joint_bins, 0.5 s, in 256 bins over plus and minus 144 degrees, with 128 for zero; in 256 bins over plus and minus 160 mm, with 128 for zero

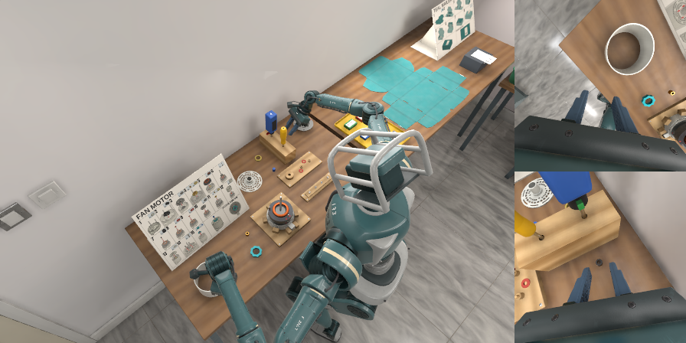R joints 73 62 -83 63 -60 63 -70, 561 -406 835, 29 49 -82, 87 -50 0, 33. L joints 122 93 -109 122 -85 102 -128, 320 414 961, 0 0 -100, 39 -92 0, 43. Torso joints 337. Base. Camera -11 625 2147, 35 -46 -82, -83 -56 -4

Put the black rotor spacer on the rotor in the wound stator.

127 127 128 128 128 126 129 77 128 128 128 128 128 128 128 99 128 128 128 128
